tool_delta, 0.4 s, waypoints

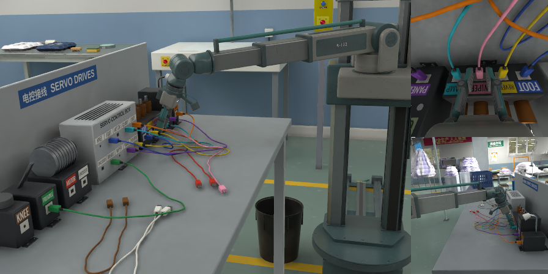R -173 485 1718, -36 93 11, -29 0 -96, 26. Base. Camera 537, -1 30 96, 100 4 0

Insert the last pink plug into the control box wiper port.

R524528444497500493500
